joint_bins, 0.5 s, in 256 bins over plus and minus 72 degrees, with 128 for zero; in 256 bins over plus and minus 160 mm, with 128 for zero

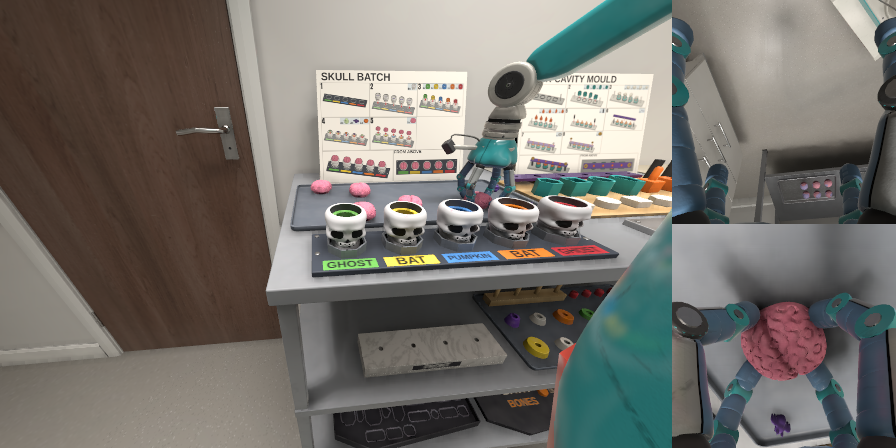R joints 51 111 -85 103 105 -53 98, 286 -611 24, 0 1 -100, -16 -99 -1, 46, tips 0 -29 122, 29 0 123, 0 30 123, -30 0 123. L joints 91 88 -69 110 -69 99 -46, 396 370 265, 0 0 -100, 0 -100 0, 126, tips 0 73 123, 73 0 123, 0 -73 123, -73 0 123. Torso joints 472. Base. Head -41 29. Camera 145 -60 213, 66 -58 -48, -66 -75 0

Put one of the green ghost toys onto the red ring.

128 128 128 128 128 128 128 114 128 114 132 148 128 134 128 147 134 108 128 134 128 128 128 128 128 128 128 255 128 128 128 128 128 128 128 128 128 128 128 128 128 128 128 128 128 128
